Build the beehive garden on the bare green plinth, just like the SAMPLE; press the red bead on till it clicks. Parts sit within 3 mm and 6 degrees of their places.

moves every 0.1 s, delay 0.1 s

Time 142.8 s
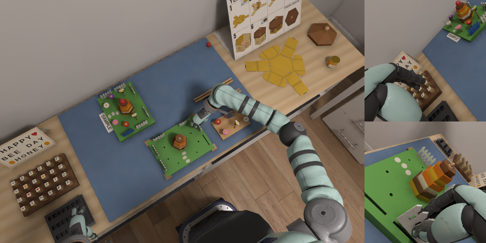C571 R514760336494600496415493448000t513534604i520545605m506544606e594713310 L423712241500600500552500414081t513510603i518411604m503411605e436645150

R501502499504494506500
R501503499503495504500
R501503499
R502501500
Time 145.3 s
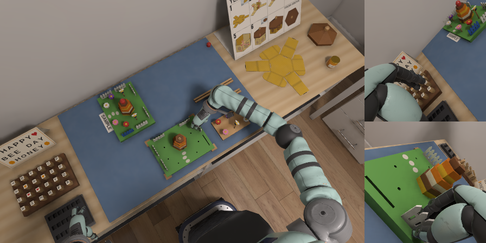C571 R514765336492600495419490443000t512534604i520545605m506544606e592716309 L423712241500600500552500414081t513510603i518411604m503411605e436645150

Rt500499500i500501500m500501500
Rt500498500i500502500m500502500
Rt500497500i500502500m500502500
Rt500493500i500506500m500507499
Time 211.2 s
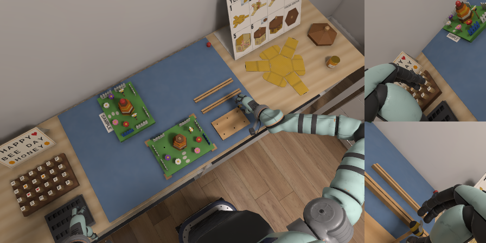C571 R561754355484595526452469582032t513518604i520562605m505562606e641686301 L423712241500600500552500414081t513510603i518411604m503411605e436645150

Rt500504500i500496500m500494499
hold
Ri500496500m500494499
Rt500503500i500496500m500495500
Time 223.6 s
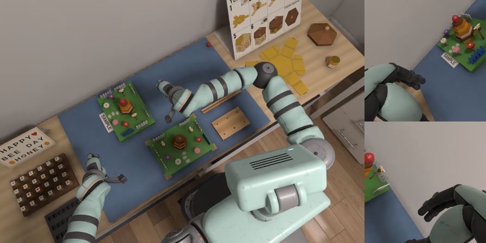C571 R481725357496597525437478575038t513514605i520564606m505565606e567693357 L426724284500600499551499414081t513510603i518411604m503411605e442649197

R503515499e495525507 L502515498e509509507
R502512499e495523507 L502513498e511509507
R502506499501500500500e495516506 L502506498501500500500e514506504
R502498498
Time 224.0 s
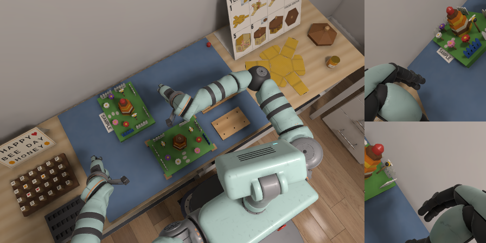C571 R481733357496597525437478575038t513514605i520564606m505565606e565704361 L426732284501600499551499414081t513510603i518411604m503411605e447652199

L502497498
hold
hold
hold
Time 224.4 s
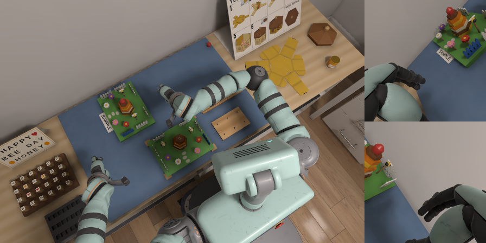C571 R481732357496596527437477574038t513514605i520564606m505565606e565705361 L427732284501600500551500414081t513510603i518411604m503411605e450652199

R509504516499502500500m500499500
R518507532497504500500
R524508540496505500500 L502498500500500501500
R526508542497505500500
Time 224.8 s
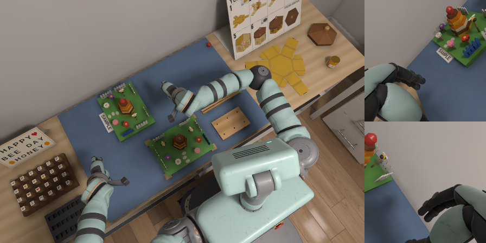C571 R485734364497597524439479577038t513514605i520564606m505564606e570706363 L426732284501600500551500414081t513510603i518411604m503411605e450652199

R526508543497506500500
R525509544496506500500
R525509544496506500500
R526509544497506500500
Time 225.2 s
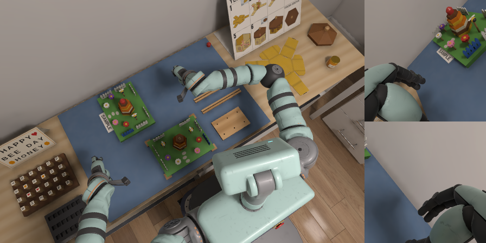C571 R496739383499598519446484583038t513514605i520564606m505564606e583710366 L427732284500600500551500414081t513510603i518411604m503411605e450652199

R526509544497505500500
R526509543496505500500
R526509543496506500500
R525509543497506500500
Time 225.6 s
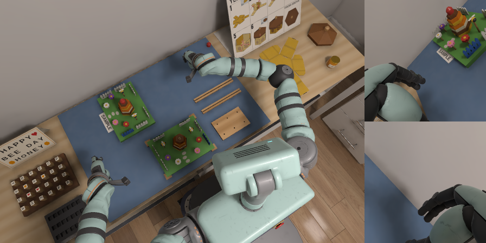C571 R507743403501599512453489588038t513514605i520564606m505564606e592712367 L427732284500600500551500414081t513510603i518411604m503411605e450652199

R525509543497506501500
R525508543497506501500
R525509543497506501500
R525510543497506501500
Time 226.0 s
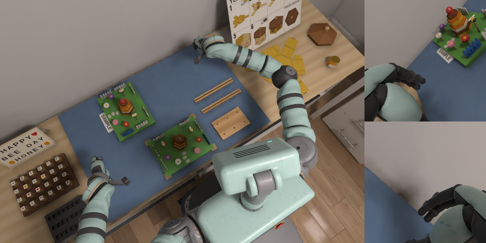C571 R518748422501600506462495592038t513514605i520564606m505564606e595713366 L427732284500600500551500414081t513510603i518411604m503411605e450652199

R525513542497506501500
R523517539498506501500
R517523528499505500500
R510525516
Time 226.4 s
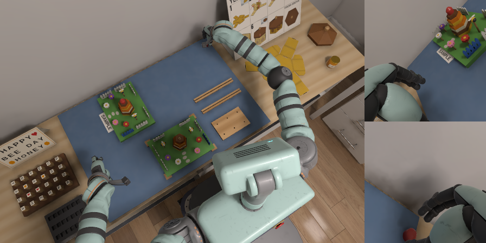C571 R529755441500600500470500595038t513514605i520564606m505564606e590714366 L427732284500600500551500414081t513510603i518411604m503411605e450652199

R504516506501501500500
R501504500
hold
R500498498500500500500
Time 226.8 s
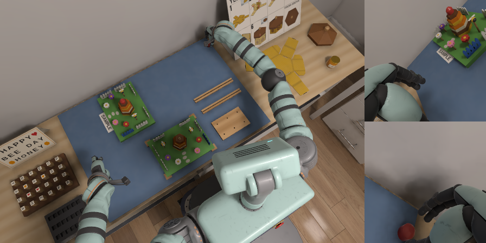C571 R532762446500600500472500596038t513514605i520564606m505564606e586717365 L427732284500600500551500414081t513510603i518411604m503411605e450652199

hold
hold
hold
hold
hold
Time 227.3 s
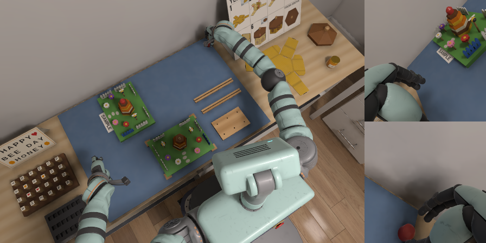C571 R532762446500600500472500596038t513514605i520564606m505564606e586717365 L427732284500600500551500414081t513510603i518411604m503411605e450652199

R500498498
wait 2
R501498498
hold
R501502499t500503500i500498500m500498500
R502508500t501510498i500495499m500495498
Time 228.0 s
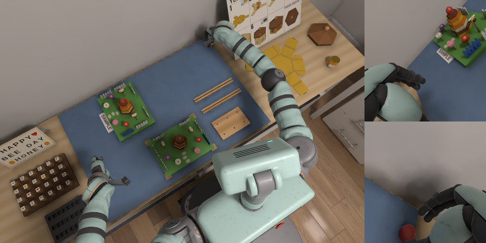C571 R531762445500600500472500596038t513514605i520564606m505564606e586717365 L427732284500600500551500414081t513510603i518411604m503411605e450652199

R501513500t500504499i500498499m500498499
R501514499t500499500
R501509498i500501500m500502501
R501503498m500501501
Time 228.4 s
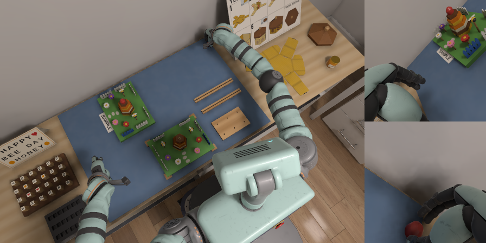C571 R532768446500600500472500596029t513519604i520561605m505561604e584719365 L427732284500600500551500414081t513510603i518411604m503411605e450652199

hold
hold
Rt500503500i500499500m500497500
Rt500505500i500496500m500495500
Rm500495500
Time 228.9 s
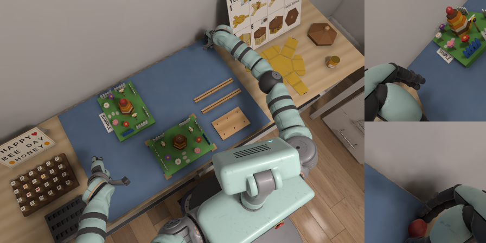C571 R532769446500600500472500596032t513517604i520562605m505561605e584720365 L427732284500600500551500414081t513510603i518411604m503411605e450652199

Rt500504500i500496500m500495500
Rt500504500i500497500m500495500
Ri500497500m500495500
Rt500504500i500497500m500495500
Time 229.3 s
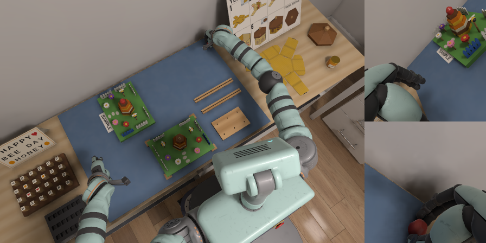C571 R532769446500600500472500596021t513522604i520557605m505555605e584720365 L427732284500600500551500414081t513510603i518411604m503411605e450652199

Rt500499500i500497500m500500499
Ri500497500m500500499
Ri500496501
hold
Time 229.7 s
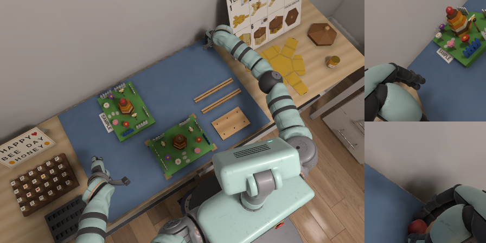C571 R532769446500600500472500596019t513522605i520554605m505554605e584720365 L427732284500600500551500414081t513510603i518411604m503411605e450652199

Ri500495500
Rt500503500i500498499
Rt500506499i500498499m500498500
R501496497
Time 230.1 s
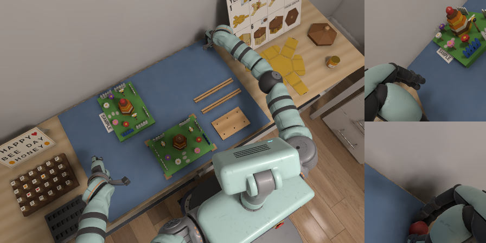C571 R532769446500600500472500596018t513522605i520550606m505554605e584720365 L427732284500600500551500414081t513510603i518411604m503411605e450652199

R500484492501499500500i500498499m500497499
R497472484e517490504
R493472470500497500500i500497499e523490504
R489476457499495500500t500505499m500497499
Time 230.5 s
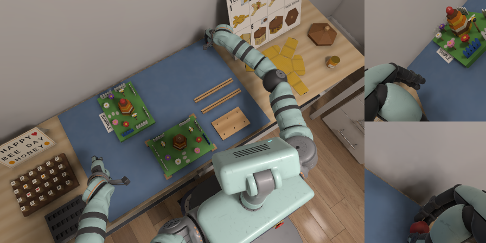C571 R531763443500600501472499596016t513523604i520550605m506553605e589718366 L427732284500600500551500414081t513510603i518411604m503411605e450652199

R488482451499494500500t500506499
R487485450499494500500m500496499
R486487449499494500500t500507499
R486488449498494500500t500507498
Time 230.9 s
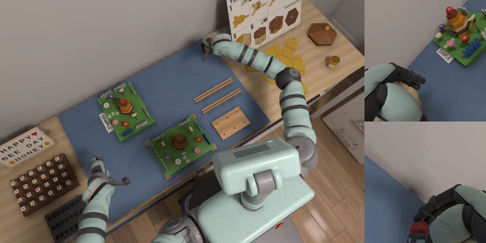C571 R525755423500600501464499593015t513524605i520549605m506553605e600716366 L427732284500600500551500414081t513510603i518411604m503411605e450652199

R486488449498494500500
R486487449499494500500
R486487450499494500500
R486488450499494500500
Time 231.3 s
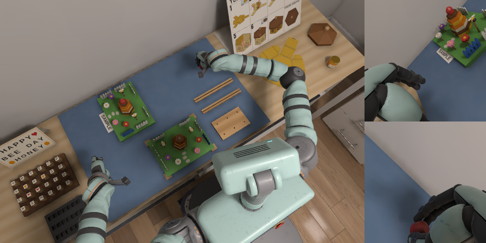C571 R518750401500600501456499590015t513524604i520549605m506553605e603714366 L427732284500600500551500414081t513510603i518411604m503411605e450652199

R486487449499494500500
R486487449499494499500
R486487449499494499500
R486488449499494500500
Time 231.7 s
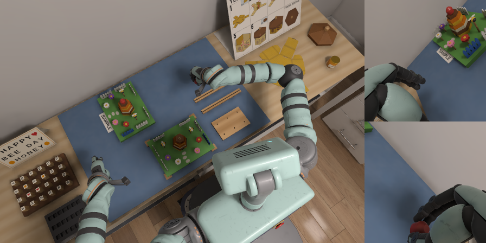C571 R512745379500600501448499585015t513524604i520549605m506553605e598711367 L427732284500600500551500414081t513510603i518411604m503411605e450652199

R486487449499494500500
R486487449499494499500
R486487449499494499500
R487487450499494500500
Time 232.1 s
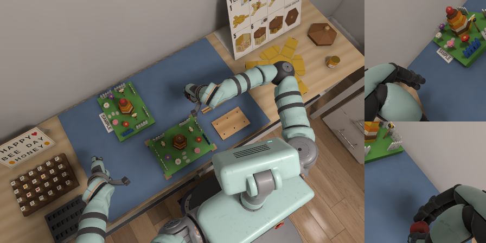C571 R505740357500600501440500580015t513524604i520549605m506553605e588705367 L427732284500600500551500414081t513510603i518411604m503411605e450652199

R487488450499494500500t501506499m499495498
R487488450499494500500
R487491450499494500500
R487496452499494500500
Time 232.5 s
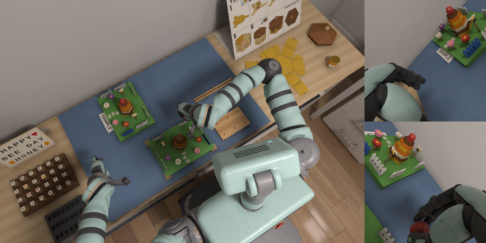C571 R499736334501600500433500575015t513524604i520549605m505553605e572696364 L426732284500600500551500414081t513510603i518411604m503411605e450652200

R491508463500496500500
R495518476500497500500
R498513489
hold
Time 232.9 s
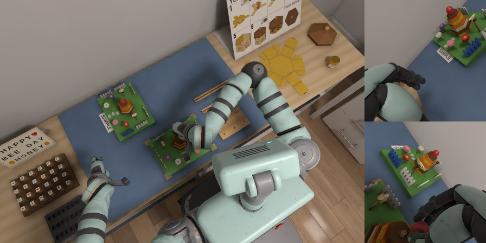C571 R494739318501600501429500570015t514524605i520549605m505553605e559694358 L426732284500600500551500414081t513510603i518411604m503411605e450652200

R502499500499500501500
hold
hold
hold
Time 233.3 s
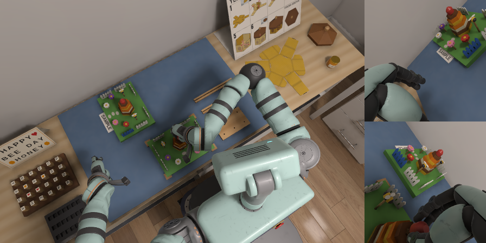C571 R494740317500600500428501570015t514524605i520549605m505553605e559695358 L426732284500600500551500414081t513510603i518411604m503411605e450652199

hold
hold
R502498501t499507498i499498500
hold
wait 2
